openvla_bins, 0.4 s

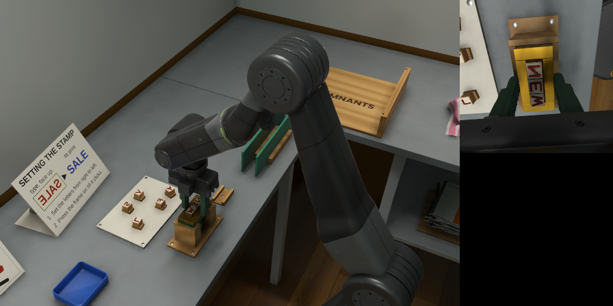R -86 131 1243, -1 76 65, 89 30 -35, 43. Base. Camera 995, 1 -77 -64

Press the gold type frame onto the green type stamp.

128 124 125 128 128 128 77 128 128 128
